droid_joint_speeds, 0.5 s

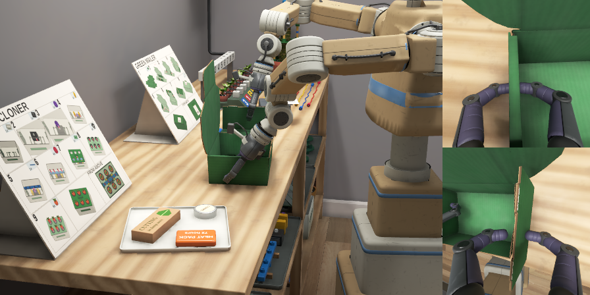R joints 102 28 -102 102 -65 -4 -102, 454 -150 912, 25 21 -94, -3 -97 -22, 27, tips 0 -22 130, 0 22 130. L joints 91 7 -120 89 -51 -36 -105, 514 102 814, 60 -5 -80, -7 -100 1, 4, tips 0 9 129, 0 -11 129. Torso joints 476. Base. Camera 439 1738 1409, 5 -95 -29, -100 -5 0

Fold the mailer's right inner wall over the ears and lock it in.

[0.18, -0.18, -0.01, -0.07, -0.18, 0.14, 0.15, 0.67, 0.000, -0.020, 0.004, 0.000, 0.026, 0.008, 0.00, 0.00, 0.00, 0.01, -0.01, 0.00, 0.01, 1.00, 0.000, 0.000, 0.000, 0.000, 0.000, 0.000, -0.001, 0.000, 0.000, -0.002]
